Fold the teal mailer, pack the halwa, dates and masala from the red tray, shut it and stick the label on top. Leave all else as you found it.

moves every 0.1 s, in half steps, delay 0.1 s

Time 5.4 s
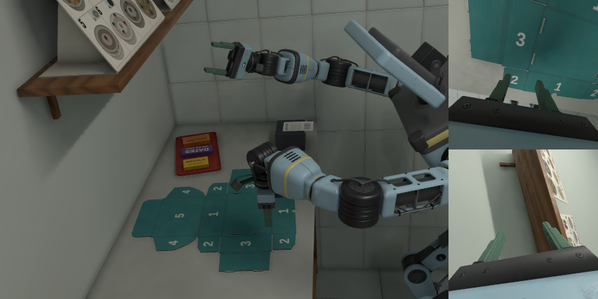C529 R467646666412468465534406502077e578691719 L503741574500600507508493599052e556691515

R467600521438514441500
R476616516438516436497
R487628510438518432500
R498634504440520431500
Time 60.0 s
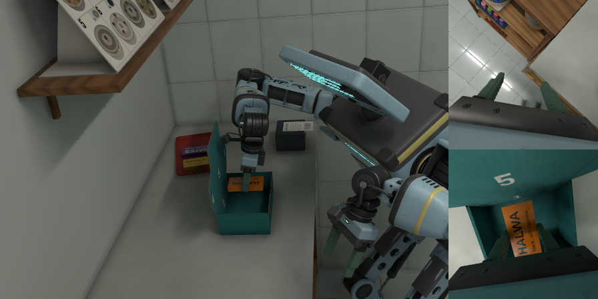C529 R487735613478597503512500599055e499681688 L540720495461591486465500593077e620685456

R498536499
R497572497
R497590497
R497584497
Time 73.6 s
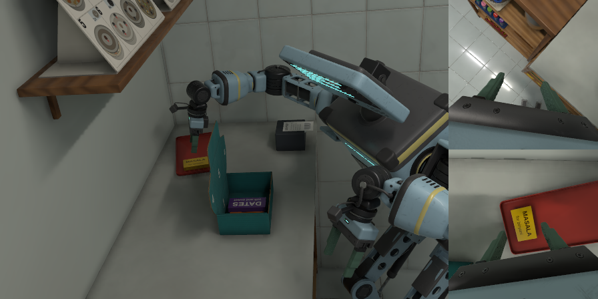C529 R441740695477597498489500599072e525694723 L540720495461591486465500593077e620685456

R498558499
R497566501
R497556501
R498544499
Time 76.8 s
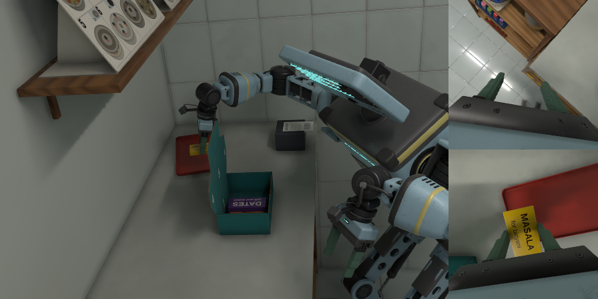C529 R455739688477597499495500600056e534697729 L540720495461591486465500593077e620685456

R621468445501514498500
R619470440501514498500
R612474432499516497500
R588482416499512497500
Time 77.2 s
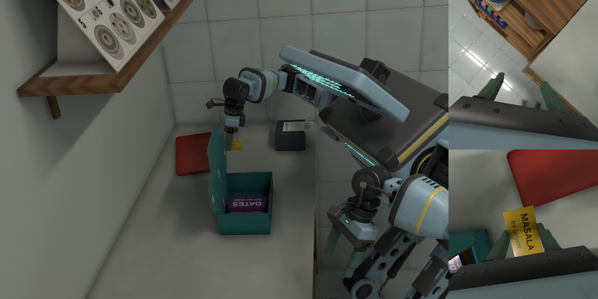C529 R481732676477597502507499600056e539698732 L540720495461591486465500593077e620685456

R562490400499508497500e442472469 Le502500501
R532500390e418460447
R508506386e407456432
R495512385e406462420
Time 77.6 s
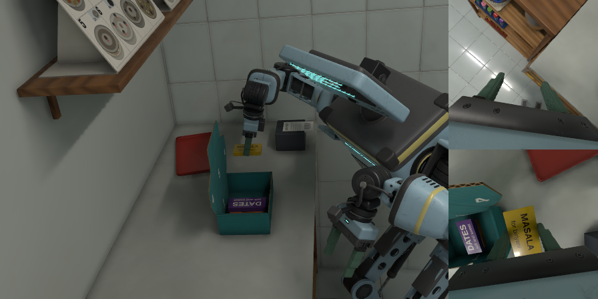C529 R491730658477597503512500599056e529693726 L540720495461591486465500593077e620685456

R490512387e413464413
R490512387e420468403
R491510389e430474400
R491510400e444482408
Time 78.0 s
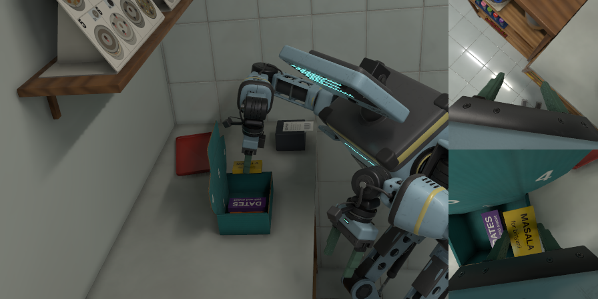C529 R489733630478598503512500599056e506683702 L540720495461591486464500593077e620685456

R491508414e457486416
R494506439
R499504462
R498502484
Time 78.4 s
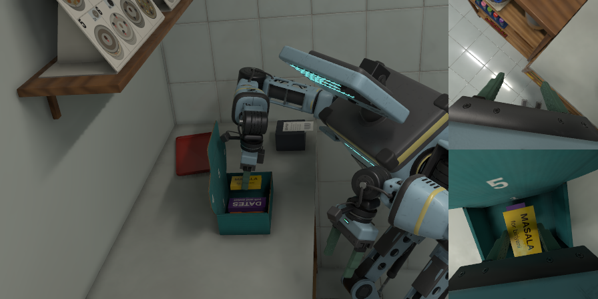C529 R487735614478598503512500599056e499681688 L540720495461591486464500593077e620685456

R500500496
hold
hold
R497536501
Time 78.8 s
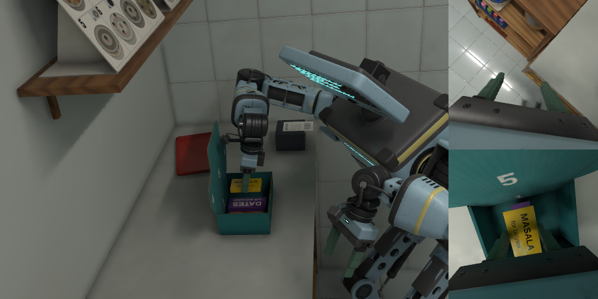C529 R487735613478598502512500599056e499682688 L540720495461591486465500593077e620685456

R495570502
R495570502
R497548501
R500528500
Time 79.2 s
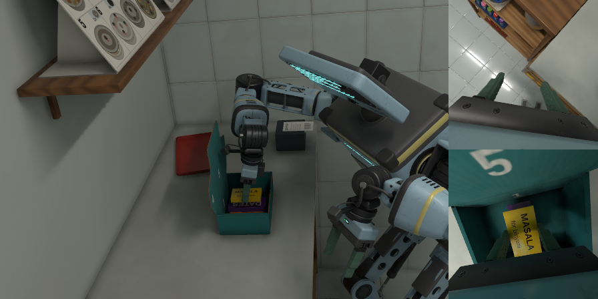C529 R486746613478598503512500599056e498687688 L540720495461591486465500593077e620685456

R502516501500500500515
R500508500
hold
hold
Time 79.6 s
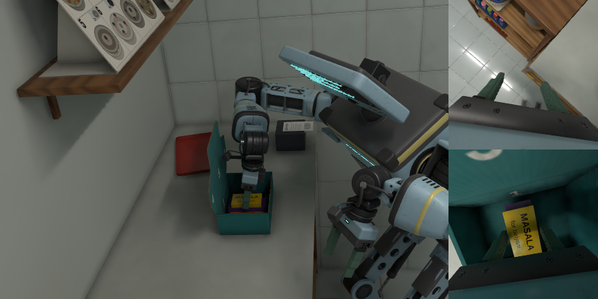C529 R486750613478597503512500599071e497689687 L540720495461591486465500593077e620685456

hold
hold
R500458500e504474500
R501416503499498502500e511452505
R500402520499490506500
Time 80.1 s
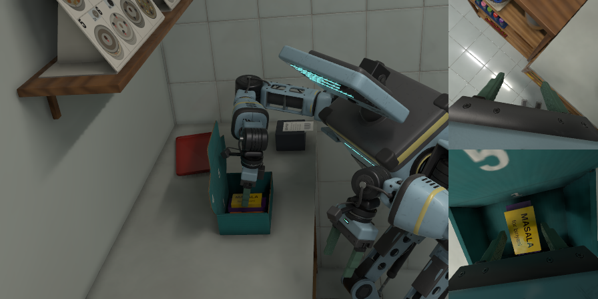C529 R486744613478597502511500599071e498687688 L540720495461591486465500594077e620685456

R500414541501478509503
R496430566498464514500
R495444583497456516500
R498456580499456517500
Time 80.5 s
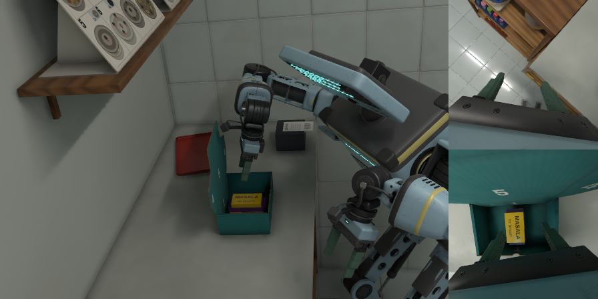C529 R486727623470595496491501600074e504681699 L540720495461591486465499594077e620685456

R499464567500462515500
R498476545500474511500
R499484528499484506500
R499494513
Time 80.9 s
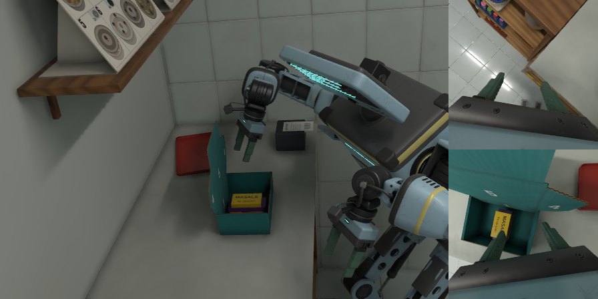C529 R486720636462592487468500595074e517686716 L540720495461591486465499593077e620685456

R500498504499498502500
hold
hold
B500500499
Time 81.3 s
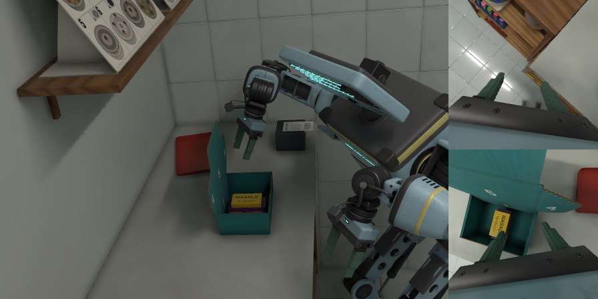C529 R486719637461591486465500594074e520687718 L540720495461591486465500593077e620685456

B500501492
B501504479
B502506464
R499500497 B502509450
